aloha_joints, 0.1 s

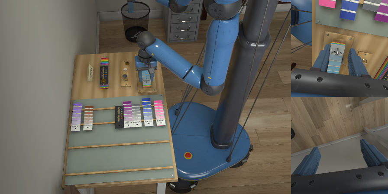R joints 33 15 98 0 -113 -33, 448 -455 94, 0 0 -100, 0 100 0, 94. L joints -28 -10 122 0 -113 -54, 331 84 68, 0 0 -100, 99 14 0, 43. Torso joints 695. Base. Camera 260 1079 1121, 5 -64 -77, -100 -6 -1
[-0.484, -0.168, 2.135, -0.001, -1.967, -0.945, 0.46, 0.577, 0.268, 1.704, 0.000, -1.973, -0.576, 1.00, 0.695, 0.000, 0.000, 0.000]

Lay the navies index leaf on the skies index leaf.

[-0.313, -0.244, 2.189, -0.007, -1.946, -1.119, 0.46, 0.577, 0.269, 1.702, 0.000, -1.972, -0.577, 1.00, 0.695, 0.000, 0.000, 0.000]
